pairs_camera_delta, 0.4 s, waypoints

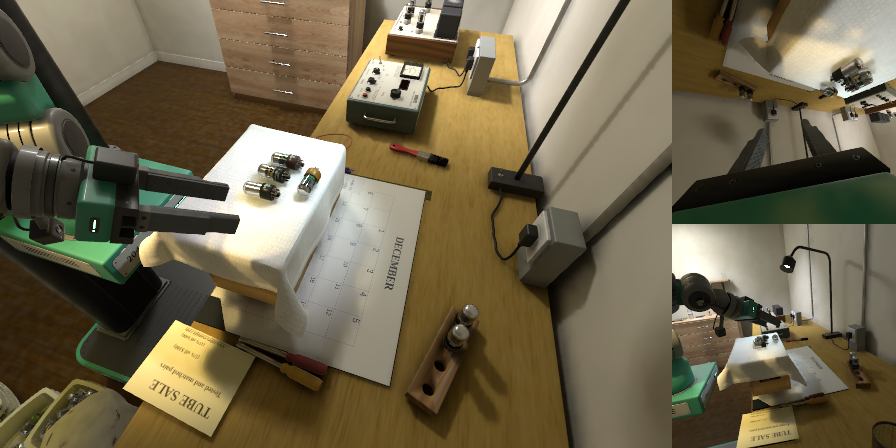R -148 -22 410, 79 9 60, -41 -64 65, 58. Camera 618, 2 -64 -76

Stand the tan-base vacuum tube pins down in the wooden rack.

position x=+46 y=-42 z=+71 rotation rx=-5.9 ry=-22.8 rz=-10.7 grip=-14
